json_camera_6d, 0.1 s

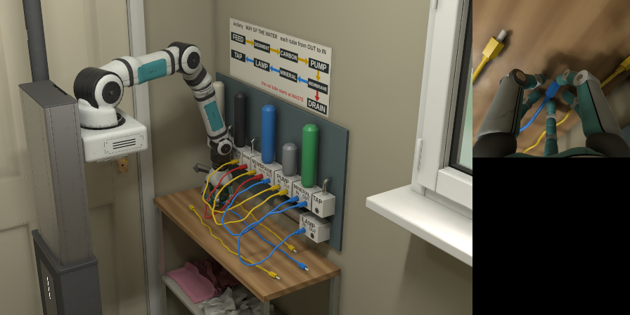R -73 169 2590, -7 87 48, 97 -6 25, 41, tips 0 -29 147, 27 -9 147, 17 23 147, -17 23 146, -26 -9 147. Base. Camera 1956, -1 -93 -38
{"arm": {"position": [-0.073, 0.169, 2.590], "rotation": [-0.244, -0.485, 0.840, 0.967, -0.061, 0.245], "gripper": 0.041, "thumb": [0.000, -0.029, 0.147], "index": [0.027, -0.009, 0.147], "middle": [0.017, 0.023, 0.147], "ring": [-0.017, 0.023, 0.146], "little": [-0.026, -0.009, 0.147]}, "base": [0.000, 0.000, 0.000]}

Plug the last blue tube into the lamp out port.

{"arm": {"position": [-0.073, 0.171, 2.590], "rotation": [-0.244, -0.484, 0.840, 0.968, -0.061, 0.245], "gripper": 0.041, "thumb": [0.000, -0.029, 0.146], "index": [0.026, -0.009, 0.146], "middle": [0.017, 0.023, 0.147], "ring": [-0.017, 0.023, 0.147], "little": [-0.026, -0.009, 0.147]}, "base": [0.000, 0.000, 0.000]}
